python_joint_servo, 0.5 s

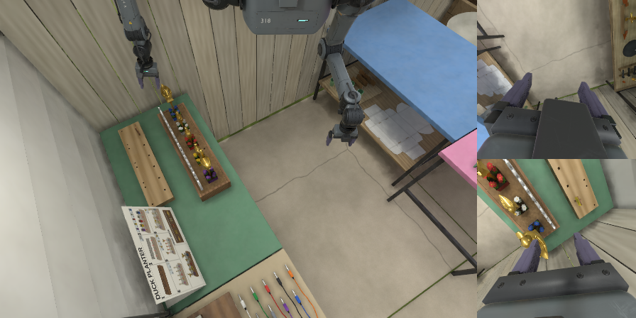R joints -9 119 -81 117 7 -9 -96, 93 -633 1135, 11 -17 -98, 16 -97 19, 66. L joints -21 -5 13 108 -11 -87 -3, 300 299 978, 0 0 -100, 0 -100 0, 94. Torso joints 722. Base. Camera 994 -73 2117, -46 -8 -89, -7 100 -6
right.servo_j([-0.163, 2.078, -1.412, 2.047, 0.117, -0.157, -1.674])
right.gripper.move(0.066)
left.servo_j([-0.360, -0.080, 0.235, 1.887, -0.195, -1.516, -0.052])
left.gripper.move(0.094)
torso.move(0.722)
base.move(0.000, 0.000, 0.000)

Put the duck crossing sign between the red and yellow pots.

right.servo_j([-0.102, 1.919, -1.374, 1.822, 0.039, -0.101, -1.337])
